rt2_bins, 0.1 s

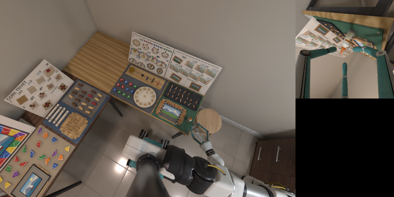R 342 -255 95, 72 65 -26, -67 74 0, 56, tips 0 -34 199, 30 17 200, -30 17 200. Camera 25 10 1178, 33 15 -93, 39 -92 -1

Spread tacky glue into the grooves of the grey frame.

0 133 133 120 128 128 128 173 128 128 128 128 128 128 128 128 128
